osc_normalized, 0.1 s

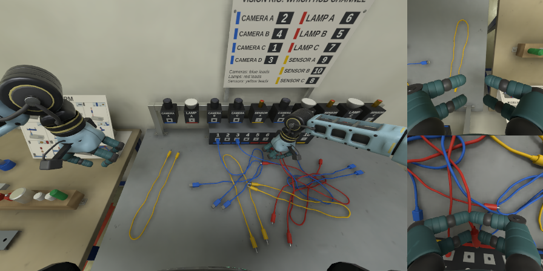R 490 -324 51, 2 0 -100, -16 99 -1, 0, tips 18 -14 106, 19 -2 105, -19 11 108, -19 -12 109. L 346 287 236, -1 0 -100, 0 100 0, 25, tips 19 21 109, 19 -21 109, -19 -21 109, -19 21 109. Base. Head 0 47. Camera 133 0 573, 68 0 -73, 0 -100 0

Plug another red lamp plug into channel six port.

[0.069, 0.008, -0.038, -0.002, -0.009, -0.104, 1.00, 0.000, 0.000, 0.000, 0.000, 0.000, 0.000, 0.000, 0.000, 0.000, 0.000, 0.000, 0.000, 0.000, 0.000, 0.000, 0.000, 0.000, 0.000, 0.54, 0.000, 0.000, 0.000, 0.000, 0.000, 0.000, 0.000, 0.000, 0.000, 0.000, 0.000, 0.000, 0.000, 0.000, 0.000, 0.000, 0.000]
